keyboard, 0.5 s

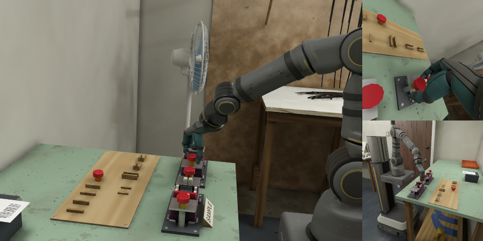R 56 401 962, 1 100 -1, -56 2 83, 23, tips 13 15 105, 13 64 105, 6 36 62. Base. Camera 485, 2 30 96, 100 -6 0

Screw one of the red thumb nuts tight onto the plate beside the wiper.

> d1 q30
